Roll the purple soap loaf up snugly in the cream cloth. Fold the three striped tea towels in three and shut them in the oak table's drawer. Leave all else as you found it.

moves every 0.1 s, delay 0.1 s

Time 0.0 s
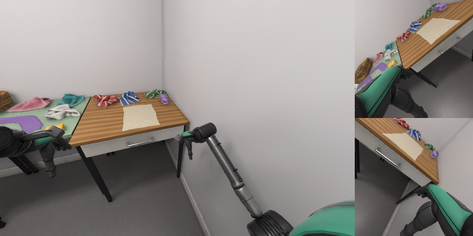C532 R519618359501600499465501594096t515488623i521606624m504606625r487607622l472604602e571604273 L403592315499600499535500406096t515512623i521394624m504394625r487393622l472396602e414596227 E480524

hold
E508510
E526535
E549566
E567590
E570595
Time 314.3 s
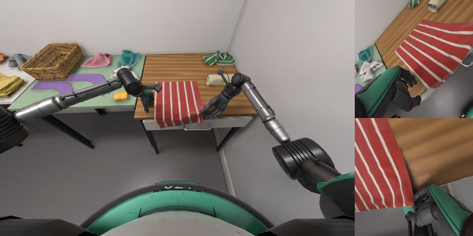C555 R537625346421544457531589533019t515530625i521564626m504564625r487564622l472565610e587583275 L464620347496597476484476404030t515476624i521430625m504431625r487430621l472428609e399556278 E500552

R500500513 L500499514 B486500500
R500499513 L501499513 B487500500
R500499512 L500500512 B488500500
R499500512 L500500511 B489500500
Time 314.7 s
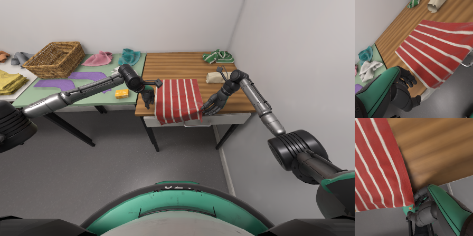C555 R537625351421544457531589533019t515530625i521564626m504564625r487564622l472565610e583580280 L463619353496597476484476404030t515476624i521430625m504431625r487430621l472428609e402556281 E500552

R500500511 L500500510 B489500500
R500500509 L500499509 B490500500
R500499508 L500499508 B491500500
R500499507 L500499507 B493500500
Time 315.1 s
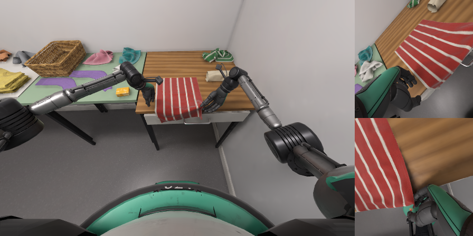C555 R536625356421544457531589533019t515530625i521564626m504564625r487564622l472565610e581577283 L463620357496597476484476404030t515476624i521430625m504431625r487430621l472428609e405557283 E500552

R500500507 L500500506 B494500500
R500500505 L500500506 B495500500
R500500504 L500500505 B496500500
R500500503 B497500500
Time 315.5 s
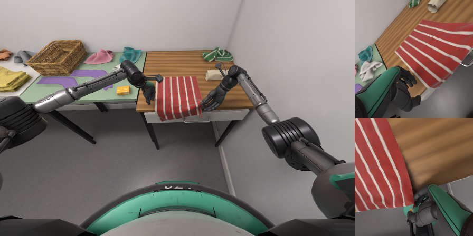C555 R536625358421544457531589533019t515530625i521564626m504564625r487564622l472565610e579575286 L463619360496597476485476404030t515476624i521430625m504431625r487430621l472428609e406557284 E500552

L500500501 B498500500
hold
hold
hold
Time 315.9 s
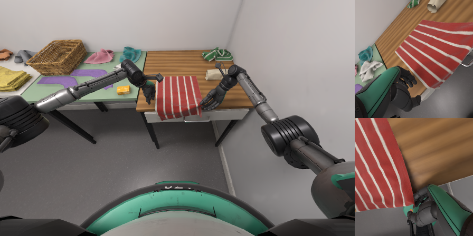C555 R536625359421544457532589533019t515530625i521564626m504564625r487564622l472565610e578575287 L463620361496597476485476404030t515476624i521430625m504431625r487430621l472428609e407557284 E500552

R500500500502498498500t500495500i500505500m500505500r500505500l500506500
R500499499505496497500t500494500m500506500r500506500l500507500
R500498499509494495500
R500499498511492493500i500502500
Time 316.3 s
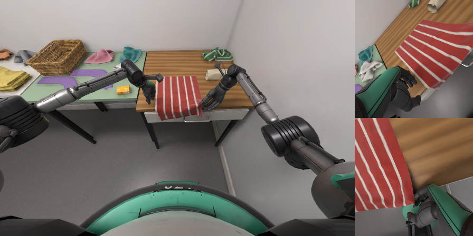C555 R536625359423547456533587537026t515527625i521567626m504567625r487568622l472570610e579575286 L463620361496597476485476404030t515476624i521430625m504431625r487430621l472428609e407557284 E500552

R500499498512491492500
R500499499512491492500
R500499499512491492500
R501499499512492492500
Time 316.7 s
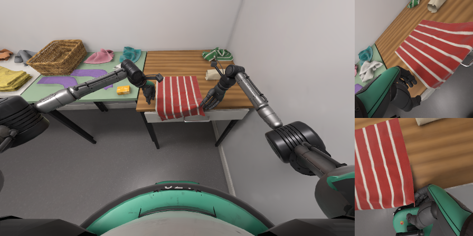C555 R537625359434562457535576555030t515524625i521569626m504569625r487570622l472572610e582577283 L463620361496597476485476404030t515476624i521430625m504431625r487430621l472428609e407557284 E500552

R501499498512492492500
R500499498512491493500
R500499498512491493500
R500500498511491492500
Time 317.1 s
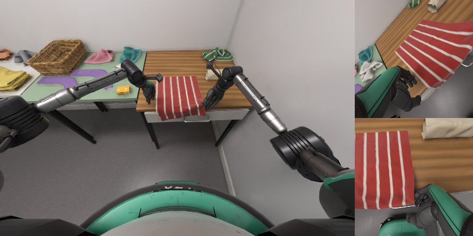C555 R538625359447576462535561571030t515524625i521569626m504569625r487570622l472572610e586579280 L463620361496597476485476404030t515476624i521430625m504431625r487430621l472428609e407557284 E500552

R500499498512491492500
R500499497512491492500
R501500496512492492500
R502499496512491492500
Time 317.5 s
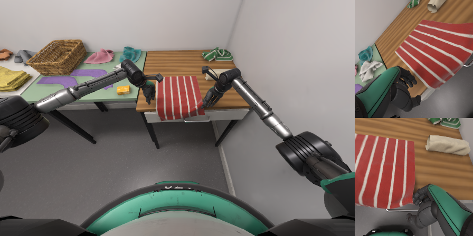C555 R538625358460587470531544584030t515524625i521569626m504569625r487570622l472572610e590580276 L463620361496597476485476404030t515476624i521430625m504431625r487430621l472428609e407557284 E500552

R503499495512491493500
R503499495512491493500
R502500495512491492500
R503499495512491492500
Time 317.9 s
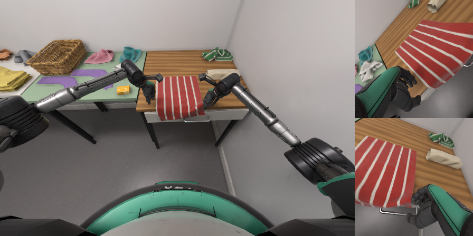C555 R540626357473594481523525594030t515524625i521569626m504569625r487570622l472572610e595581271 L463620361496597476485476404030t515476624i521430625m504431625r487430621l472428609e407557284 E500552

R503499495512492492500
R503500495511492493500
R503500496509493494500
R502500497507495496500
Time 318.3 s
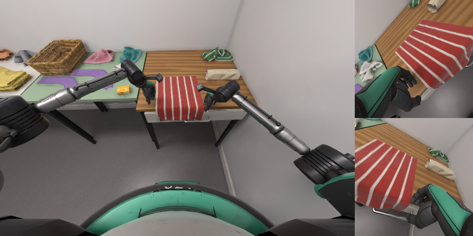C555 R541626356486599495513507599030t515524625i521569626m504569625r487570622l472572610e599581267 L463620361496597476485476404030t515476624i521430625m504431625r487430621l472428609e407557284 E500552

R501500498504497498500
hold
hold
hold
